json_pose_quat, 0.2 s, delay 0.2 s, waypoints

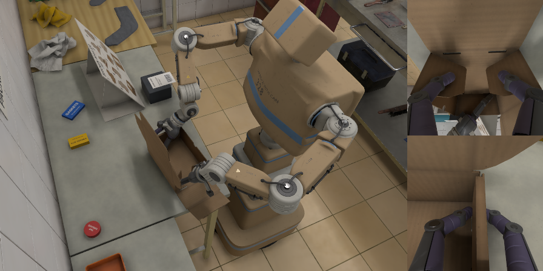R 532 -123 20, 69 5 -72, 11 -99 4, 4, tips 0 -10 145, 0 10 146. L 450 84 50, 8 -50 -86, 99 15 0, 68, tips 0 45 145, 0 -40 146. Base. Camera 728 680 1189, -28 -53 -80, -91 42 5
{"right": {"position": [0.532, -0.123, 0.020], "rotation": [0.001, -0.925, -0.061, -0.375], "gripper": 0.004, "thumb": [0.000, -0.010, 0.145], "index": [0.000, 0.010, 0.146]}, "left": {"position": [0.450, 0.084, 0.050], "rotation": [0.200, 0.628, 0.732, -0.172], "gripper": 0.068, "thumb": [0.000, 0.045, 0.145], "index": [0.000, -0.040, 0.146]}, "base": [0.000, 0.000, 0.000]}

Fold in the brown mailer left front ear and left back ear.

{"right": {"position": [0.532, -0.125, 0.013], "rotation": [0.003, -0.922, -0.062, -0.383], "gripper": 0.000, "thumb": [0.000, -0.002, 0.142], "index": [0.000, -0.004, 0.139]}, "left": {"position": [0.454, 0.060, 0.048], "rotation": [0.171, 0.636, 0.739, -0.144], "gripper": 0.094, "thumb": [0.000, 0.056, 0.146], "index": [0.000, -0.055, 0.146]}}
